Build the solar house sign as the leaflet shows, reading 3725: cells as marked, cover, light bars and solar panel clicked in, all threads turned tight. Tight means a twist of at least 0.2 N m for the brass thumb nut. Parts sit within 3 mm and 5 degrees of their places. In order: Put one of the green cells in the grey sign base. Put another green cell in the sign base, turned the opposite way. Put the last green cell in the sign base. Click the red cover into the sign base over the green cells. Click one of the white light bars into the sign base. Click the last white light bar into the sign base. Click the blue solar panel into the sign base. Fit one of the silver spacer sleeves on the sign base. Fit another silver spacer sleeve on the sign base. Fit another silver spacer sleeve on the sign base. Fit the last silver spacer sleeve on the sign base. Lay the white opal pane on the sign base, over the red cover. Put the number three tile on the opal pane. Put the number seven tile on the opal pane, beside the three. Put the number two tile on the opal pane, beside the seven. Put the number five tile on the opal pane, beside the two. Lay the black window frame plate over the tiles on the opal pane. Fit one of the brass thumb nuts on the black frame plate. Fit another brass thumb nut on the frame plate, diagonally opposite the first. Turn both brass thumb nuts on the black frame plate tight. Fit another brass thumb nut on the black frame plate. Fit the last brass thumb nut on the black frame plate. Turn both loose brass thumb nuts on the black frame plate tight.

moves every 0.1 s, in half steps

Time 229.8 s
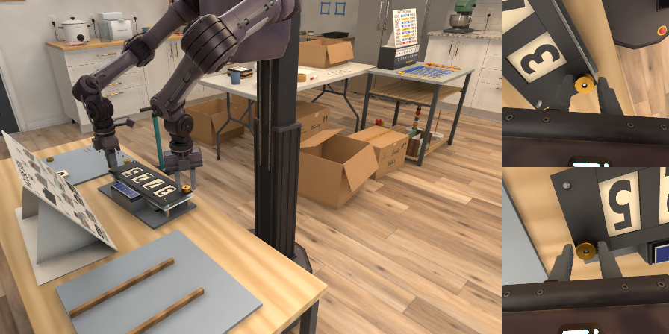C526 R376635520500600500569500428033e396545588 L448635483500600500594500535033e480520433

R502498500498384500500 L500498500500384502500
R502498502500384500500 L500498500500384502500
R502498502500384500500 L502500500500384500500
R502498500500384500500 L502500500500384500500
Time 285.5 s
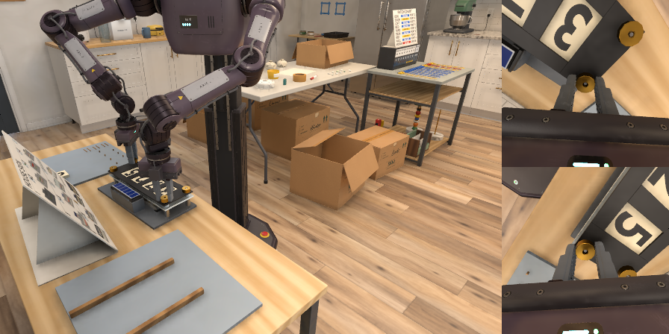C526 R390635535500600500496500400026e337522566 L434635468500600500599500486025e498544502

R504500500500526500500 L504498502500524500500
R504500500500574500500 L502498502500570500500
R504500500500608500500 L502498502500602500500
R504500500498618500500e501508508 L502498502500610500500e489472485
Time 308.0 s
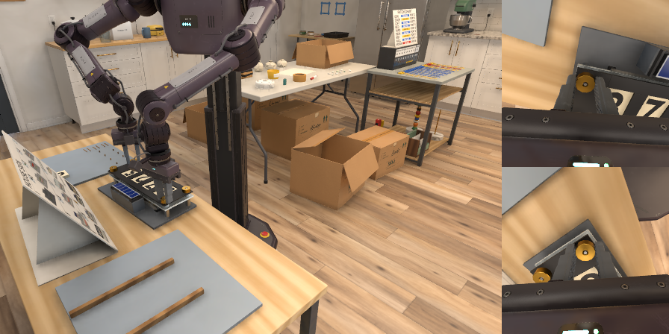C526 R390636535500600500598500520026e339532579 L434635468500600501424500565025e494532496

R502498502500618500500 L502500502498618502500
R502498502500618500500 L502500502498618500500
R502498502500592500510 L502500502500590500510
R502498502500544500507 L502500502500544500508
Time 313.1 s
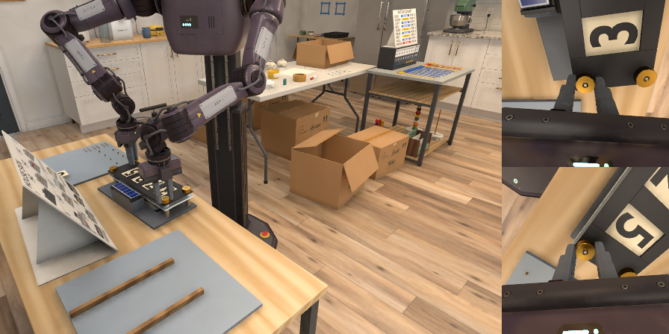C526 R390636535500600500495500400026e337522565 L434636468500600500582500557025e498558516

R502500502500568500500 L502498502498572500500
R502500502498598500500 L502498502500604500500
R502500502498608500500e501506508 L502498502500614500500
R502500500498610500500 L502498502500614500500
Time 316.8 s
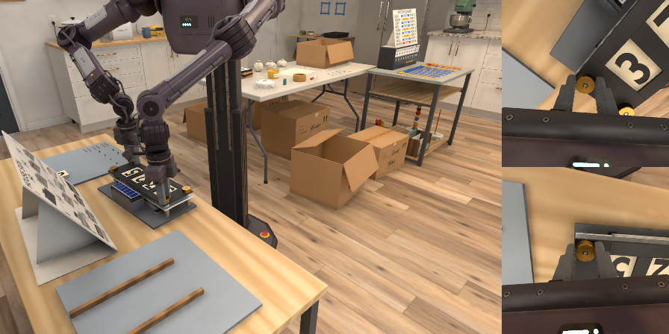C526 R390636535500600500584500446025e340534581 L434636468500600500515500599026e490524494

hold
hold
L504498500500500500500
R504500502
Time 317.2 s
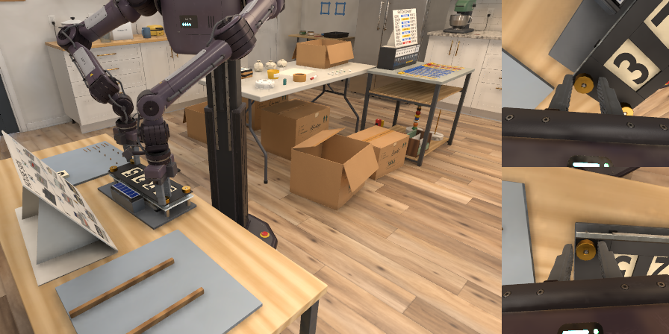C526 R390636535500600500583500445033e340534581 L434636468500600500515500599034e490524494

hold
hold
hold
R502480502498498500503 L502478500500500500503
R500458504498496500515 L504458498500500500514
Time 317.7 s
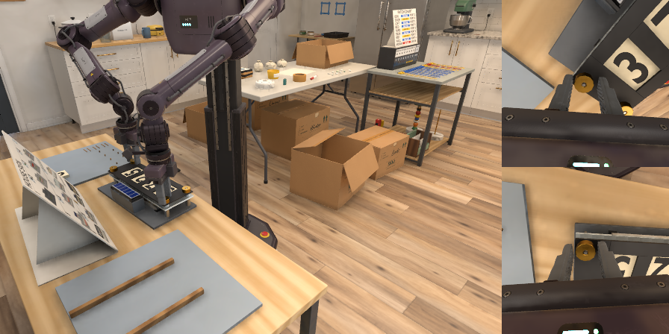C526 R390635535500600500584500445033e339534581 L434634468500600500515500599034e491523493

R491434511500492502500 L515434491500496500500
R478420522502488502524 L528420482500494502526
R458422541500486500500 L547420462500494500500
R443438557500486500500 L563436449502494500500
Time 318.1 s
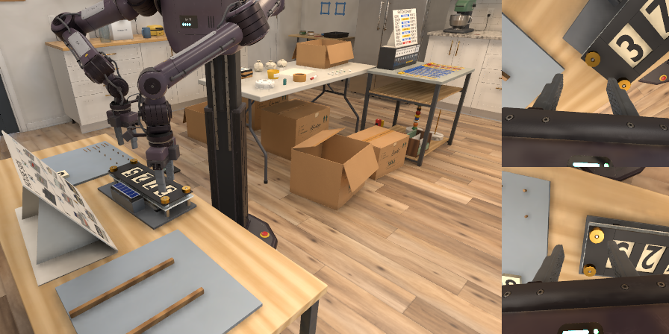C526 R385619539500600499588500452060e335521587 L440619463500600500512500599060e500513488

R439462559500486500500 L565462447500494500500
R445486551500488500500 L558486453500496500500
R463504537500492500500 L541504465500498500500
R478512522502496500500 L526512478500498500500
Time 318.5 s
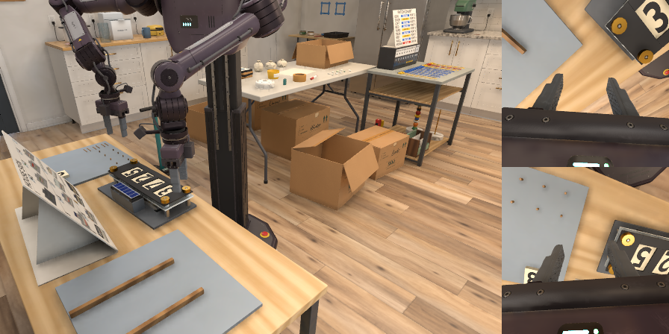C526 R373615550500600499592500460060e332504598 L451614452500600500509500600060e508510486

R489508511 L515510491
L506502499
hold
hold
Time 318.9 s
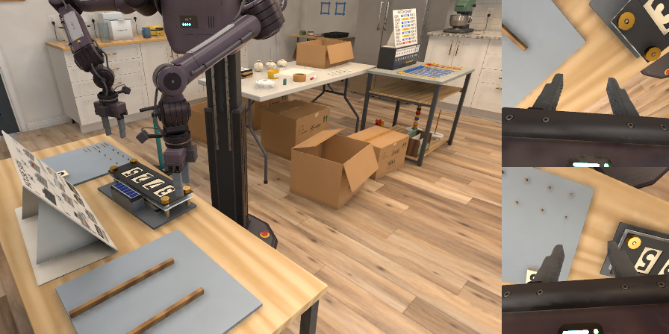C526 R371616551500600500592500461060e333503598 L453616451500600500508500600060e508510486

hold
hold
hold
hold
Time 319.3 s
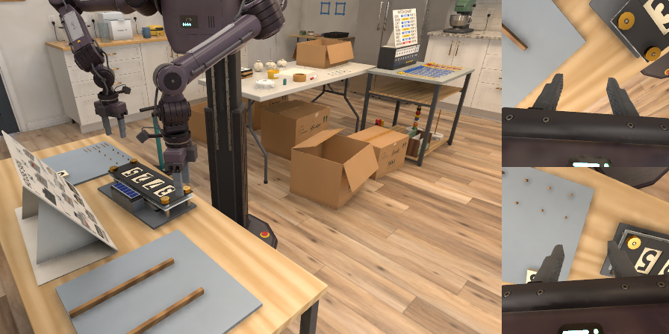C526 R371616551500600500592500461060e333503598 L453616451500600500508500600060e508510486

hold
hold
hold
hold
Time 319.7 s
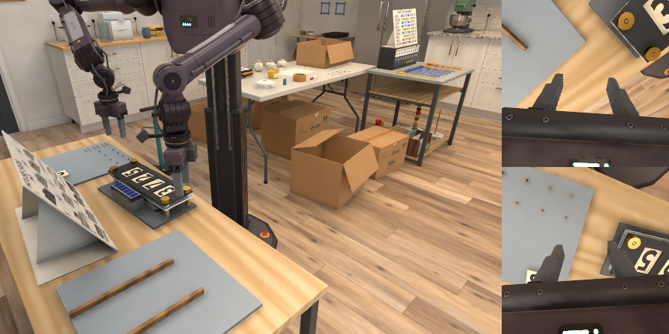C526 R371616551500600500592500461060e333503598 L453616451500600500508500600060e508510486

done
